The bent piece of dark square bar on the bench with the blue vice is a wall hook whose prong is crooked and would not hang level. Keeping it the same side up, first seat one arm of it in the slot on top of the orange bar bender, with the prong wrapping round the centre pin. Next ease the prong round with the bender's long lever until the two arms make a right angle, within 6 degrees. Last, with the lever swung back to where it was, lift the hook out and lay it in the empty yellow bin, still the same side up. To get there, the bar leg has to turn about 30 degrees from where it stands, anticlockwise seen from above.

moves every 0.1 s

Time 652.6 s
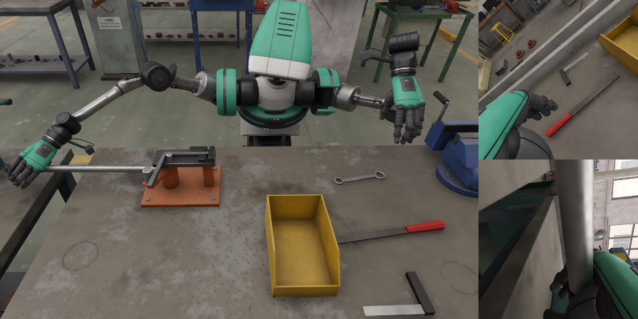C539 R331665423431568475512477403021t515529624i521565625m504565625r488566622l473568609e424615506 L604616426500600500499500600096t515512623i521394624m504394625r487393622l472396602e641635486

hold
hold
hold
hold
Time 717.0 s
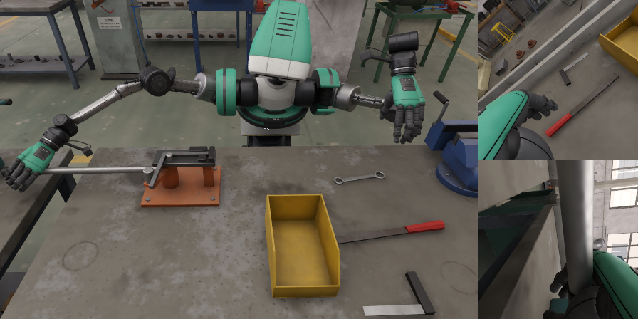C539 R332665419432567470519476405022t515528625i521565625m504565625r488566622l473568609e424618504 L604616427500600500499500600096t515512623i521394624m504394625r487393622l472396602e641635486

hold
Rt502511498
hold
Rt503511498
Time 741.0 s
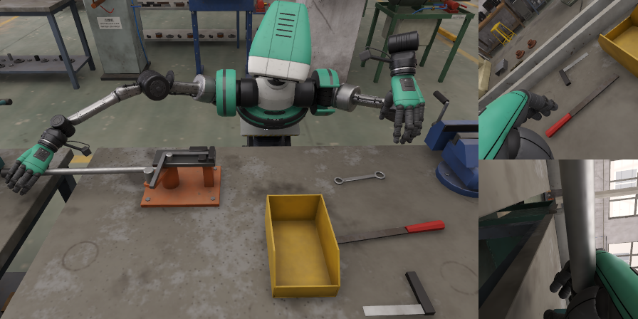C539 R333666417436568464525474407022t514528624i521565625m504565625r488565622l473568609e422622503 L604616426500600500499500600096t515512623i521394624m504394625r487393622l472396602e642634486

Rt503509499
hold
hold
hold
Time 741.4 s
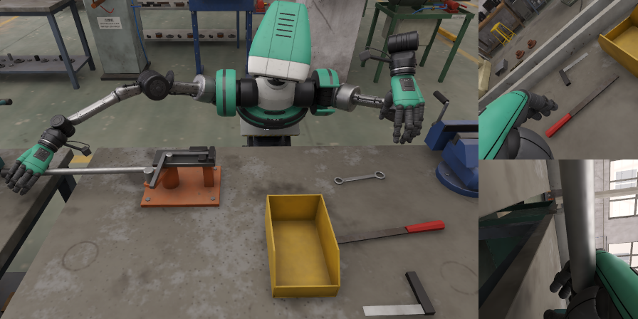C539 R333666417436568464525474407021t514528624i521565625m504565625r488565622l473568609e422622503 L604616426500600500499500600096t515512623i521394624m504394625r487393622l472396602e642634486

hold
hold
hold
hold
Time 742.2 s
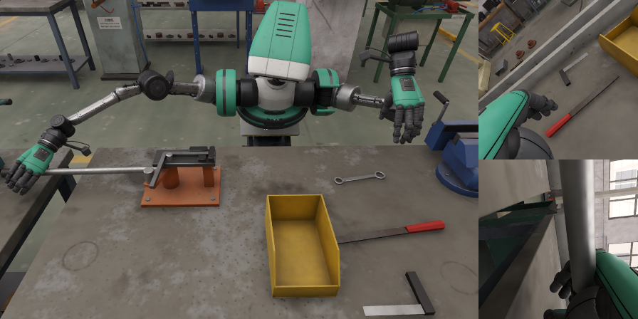C539 R333666417436568464525474407021t514529624i521565625m504565625r488565622l473568609e422622503 L604616426500600500499500600096t515512623i521394624m504394625r487393622l472396602e642634486

hold
hold
hold
hold
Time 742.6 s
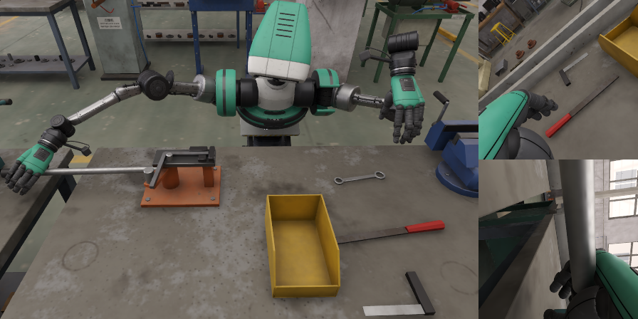C539 R333666417436568464525474407021t514529624i521565625m504565625r488565622l473568609e422622503 L604616426500600500499500600096t515512623i521394624m504394625r487393622l472396602e642634486

hold
Rt503509499
hold
hold
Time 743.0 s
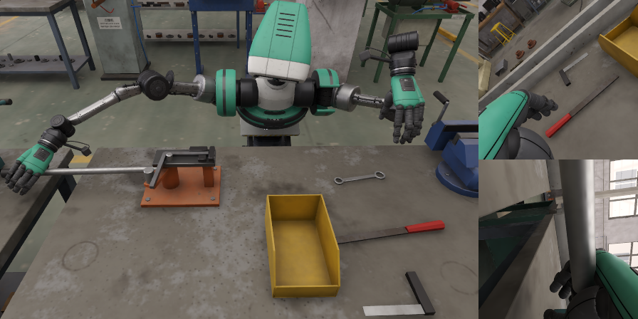C539 R333666417436568464525474407021t514529624i521565625m504565625r488565622l473568609e422622503 L604616426500600500499500600096t515512623i521394624m504394625r487393622l472396602e642634486

hold
R510500482
hold
hold
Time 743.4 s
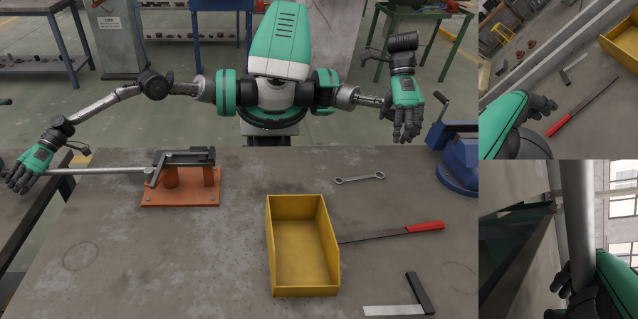C539 R333666417436568464525474407021t514529624i521565625m504565625r488565622l473568609e422622503 L604616426500600500499500600096t515512623i521394624m504394625r487393622l472396602e642634486

hold
hold
hold
hold
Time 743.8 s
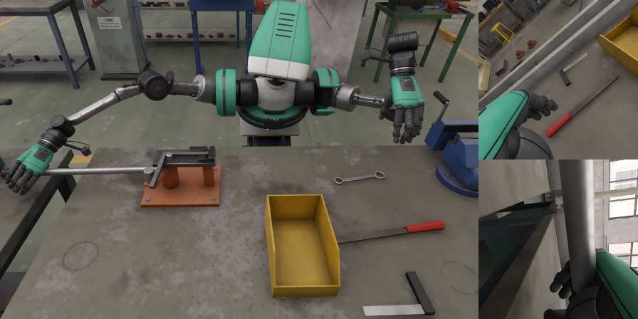C539 R333666417436568464526474407021t514529624i521565625m504565625r488565622l473568609e422622503 L604616426500600500499500600096t515512623i521394624m504394625r487393622l472396602e642634486

hold
hold
hold
hold
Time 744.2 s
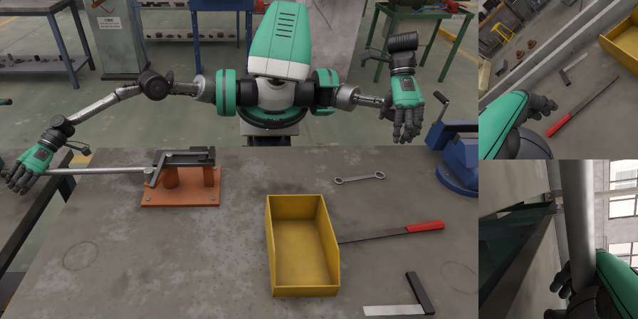C539 R333666417436568464526474407021t514529624i521565625m504565625r488565622l473568609e422622503 L604616426500600500499500600096t515512623i521394624m504394625r487393622l472396602e642634486

hold
hold
hold
hold
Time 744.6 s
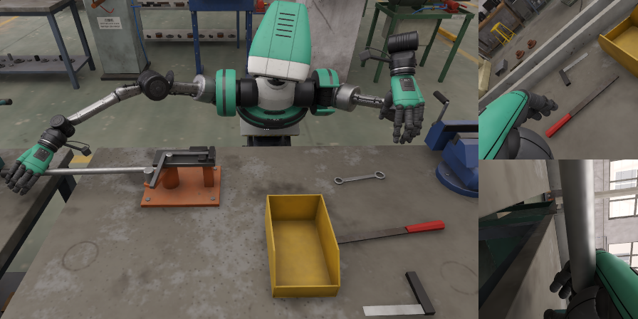C539 R333666417436568464525474407021t514529624i521565625m504565625r488565622l473568609e422622503 L604616426500600500499500600096t515512623i521394624m504394625r487393622l472396602e642634486

hold
hold
hold
hold
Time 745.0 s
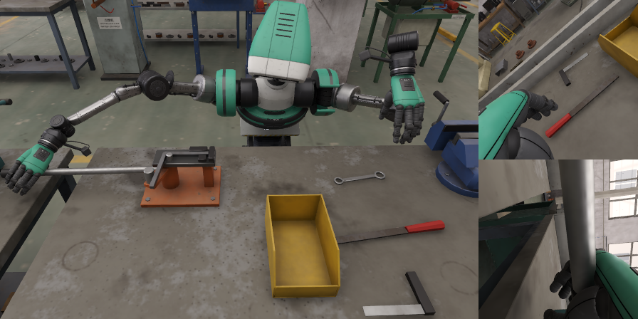C539 R333666417436568464525474407021t514529624i521565625m504565625r488565622l473568609e422622503 L604616426500600500499500600096t515512623i521394624m504394625r487393622l472396602e642634486

hold
hold
hold
R510500482
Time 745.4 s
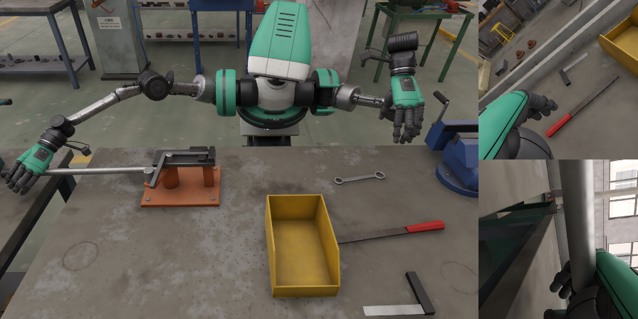C539 R333666417436568464525474407021t514529624i521565625m504565625r488565622l473568609e422622503 L604616426500600500499500600096t515512623i521394624m504394625r487393622l472396602e642634486

hold
hold
hold
hold
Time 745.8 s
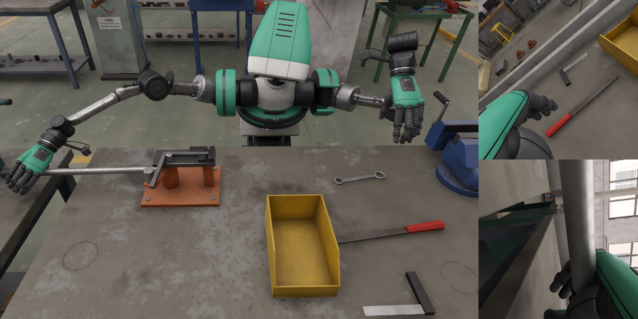C539 R333666417436568464526474407021t514529624i521565625m504565625r488565622l473568609e422622503 L604616426500600500499500600096t515512623i521394624m504394625r487393622l472396602e642634486

hold
hold
Rt503508499
hold
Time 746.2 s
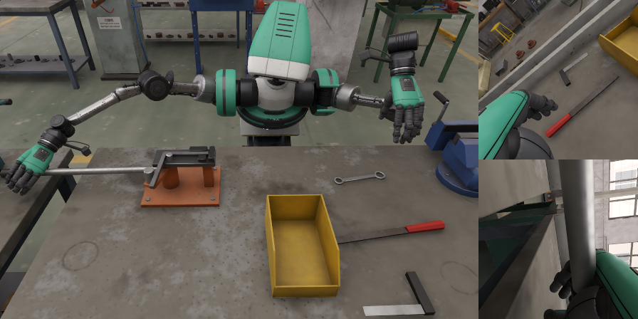C539 R333666417436568463526474407021t514529624i521565625m504565625r488565622l473568609e422622503 L604616426500600500499500600096t515512623i521394624m504394625r487393622l472396602e642634486

hold
hold
hold
R509500482
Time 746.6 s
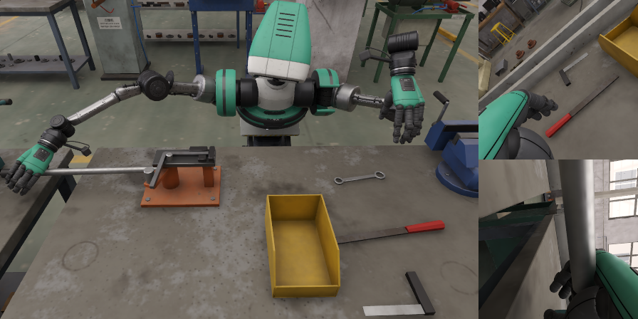C539 R333666417436568464526474407021t514529624i521565625m504565625r488565622l473568609e422622503 L604616426500600500499500600096t515512623i521394624m504394625r487393622l472396602e642634486

hold
hold
hold
R510500482t503509499
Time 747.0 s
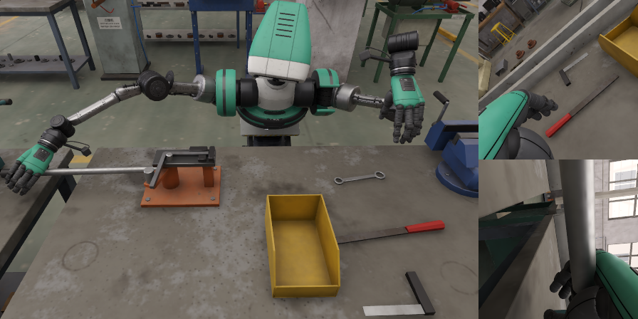C539 R333666417436567463526474407021t514529624i521565625m504565625r488565622l473568609e422622503 L604616427500600500499500600096t515512623i521394624m504394625r487393622l472396602e642634486

hold
hold
R509500482504506503500
hold
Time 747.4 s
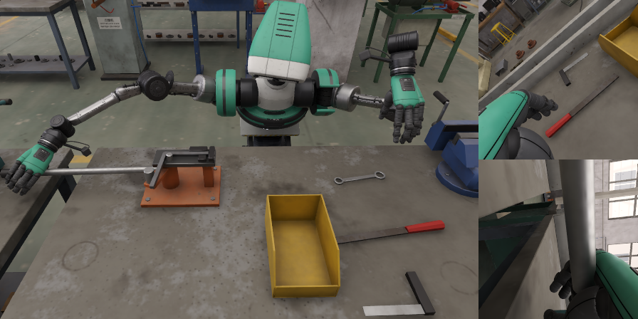C539 R333666417436567463526474407021t514529624i521565625m504565625r488565622l473568609e422622503 L604616426500600500499500600096t515512623i521394624m504394625r487393622l472396602e642634486

R510500482
hold
hold
hold
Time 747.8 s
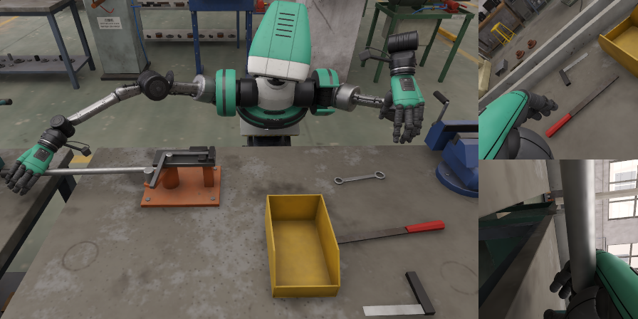C539 R333666417436567463526474407021t514529624i521565625m504565625r488565622l473568609e422622503 L604616427500600500499500600096t515512623i521394624m504394625r487393622l472396602e642634486

hold
hold
hold
hold
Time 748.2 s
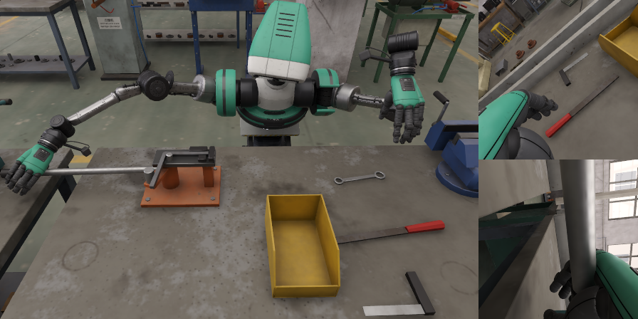C539 R333666417436567463526474407021t514529624i521565625m504565625r488565622l473568609e422622503 L604616426500600500499500600096t515512623i521394624m504394625r487393622l472396602e642634486

hold
hold
hold
hold
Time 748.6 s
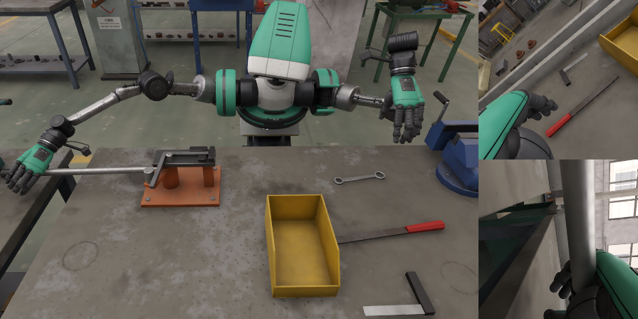C539 R333666417436567463526474407021t514529624i521565625m504565625r488565622l473568609e422622503 L604616426500600500499500600096t515512623i521394624m504394625r487393622l472396602e642634486

hold
hold
hold
hold
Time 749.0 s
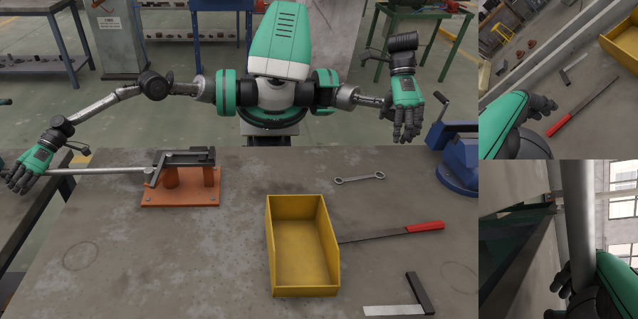C539 R333666417436567463526474407021t514529624i521565625m504565625r488565622l473568609e422622503 L604616426500600500499500600096t515512623i521394624m504394625r487393622l472396602e642634486

hold
hold
hold
hold
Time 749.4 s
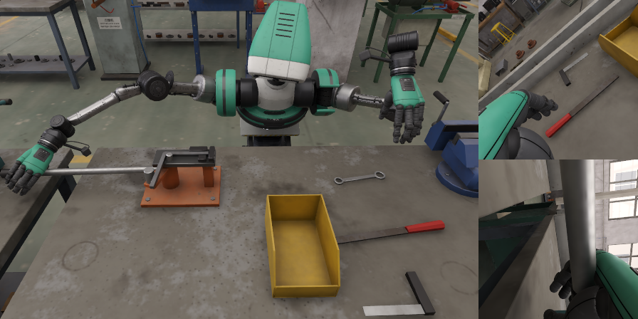C539 R333666417436567463526474407021t514529624i521565625m504565625r488565622l473568609e422622503 L604616426500600500499500600096t515512623i521394624m504394625r487393622l472396602e642634486

hold
R510500482
hold
hold
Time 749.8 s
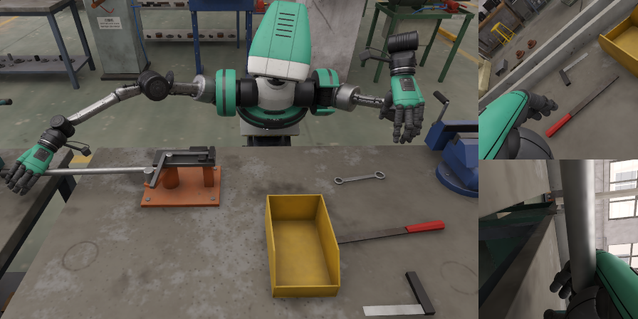C539 R333666417436567463526474407021t514529624i521565625m504565625r488565622l473568609e422622503 L604616426500600500499500600096t515512623i521394624m504394625r487393622l472396602e642634486

Rt503510499
hold
hold
hold
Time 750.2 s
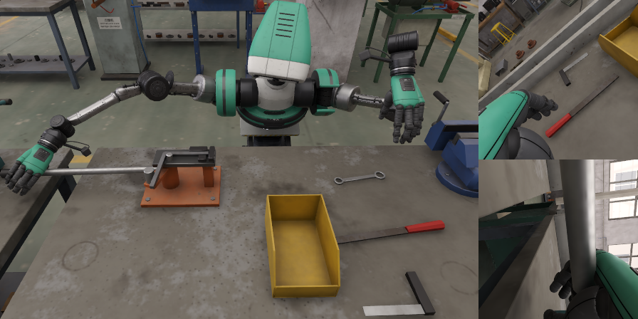C539 R333666417436567463526474407021t514529625i521565625m504565625r488565622l473568609e422622503 L604616426500600500499500600096t515512623i521394624m504394625r487393622l472396602e642634486

hold
hold
hold
hold
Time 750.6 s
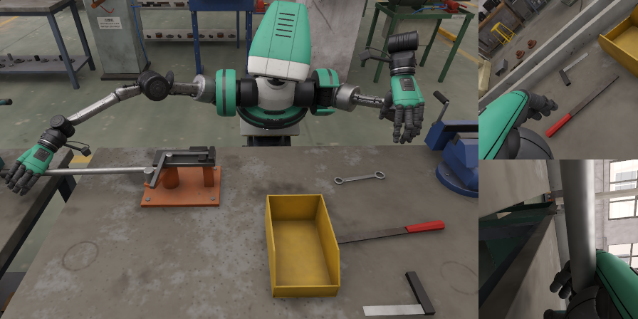C539 R333666417436567463526474407021t514529625i521565625m504565625r488565622l473568609e422622503 L604616426500600500499500600096t515512623i521394624m504394625r487393622l472396602e642634486

R510500481
hold
hold
hold
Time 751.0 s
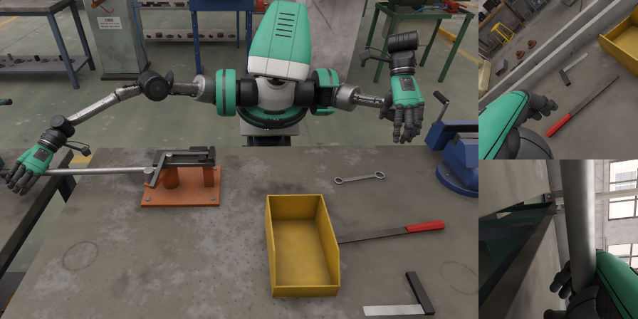C539 R333666417436567463526474407021t514529625i521565625m504565625r488565622l473568609e422622503 L604616427500600500499500600096t515512623i521394624m504394625r487393622l472396602e642634486

hold
R510500482504506502500
hold
hold
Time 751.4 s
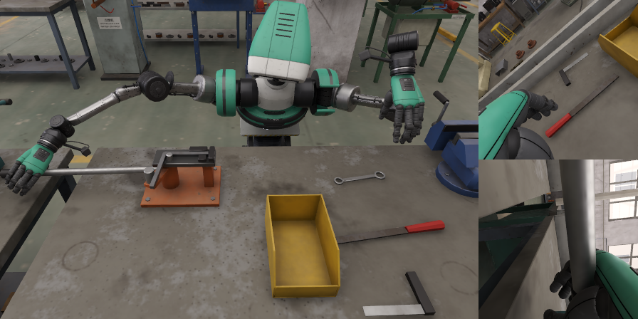C539 R333666417436568463527474407021t514529625i521565625m504565625r488565622l473568609e422622503 L604616426500600500499500600096t515512623i521394624m504394625r487393622l472396602e642634486

R510500482503506503500t503510498
hold
R509500482
hold
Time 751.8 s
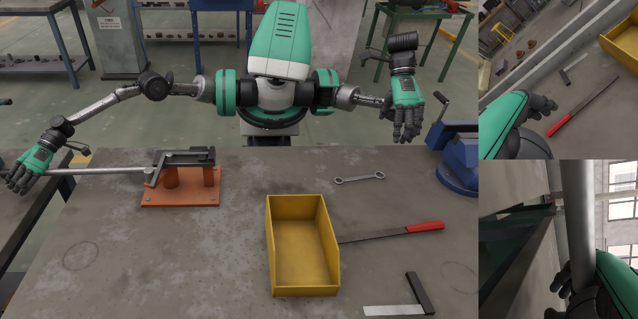C539 R333666417436567462527474407020t515530624i521565625m504565625r488565622l473568609e422623503 L604616426500600500499500600096t515512623i521394624m504394625r487393622l472396602e642634486

hold
hold
Rt503507500
hold
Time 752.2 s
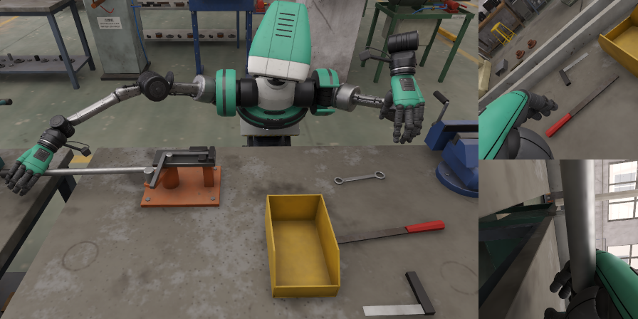C539 R333666417436567462527474407020t515530624i521565625m504565625r488565622l473568609e422623503 L604616427500600500499500600096t515512623i521394624m504394625r487393622l472396602e642634486

hold
Rt503509499
hold
hold
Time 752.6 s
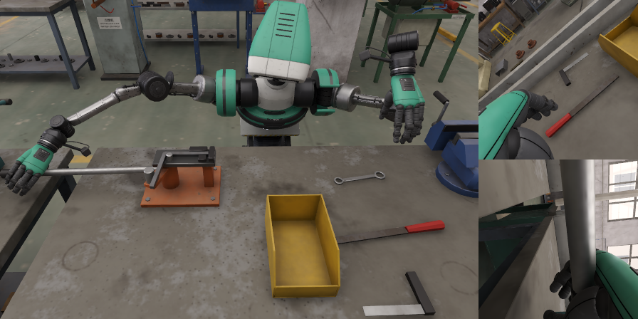C539 R333666417436567462527474407022t514528625i521565625m504565625r488565622l473568609e422623503 L604616427500600500499500600096t515512623i521394624m504394625r487393622l472396602e642634486

Rt503510499
hold
hold
hold
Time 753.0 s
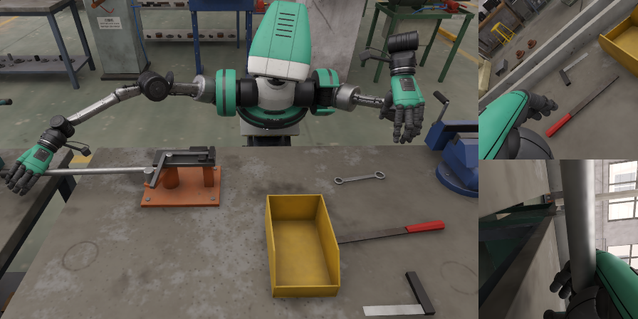C539 R333666417436567462527474407022t514528625i521565625m504565625r488565622l473568609e422623503 L604616427500600500499500600096t515512623i521394624m504394625r487393622l472396602e642634486

hold
hold
Rt503511499
hold
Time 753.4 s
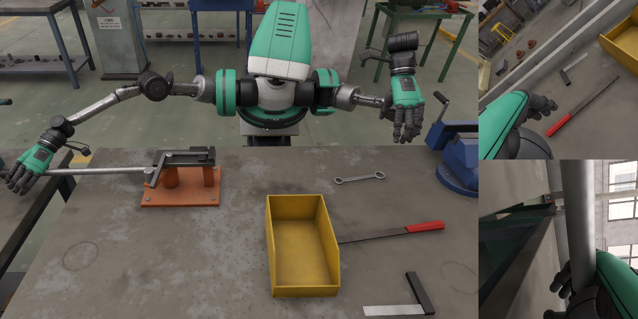C539 R333666417436567462527474407022t514528625i521565625m504565625r488565622l473568609e422623503 L604616427500600500499500600096t515512623i521394624m504394625r487393622l472396602e642634486

hold
R510500482
hold
hold
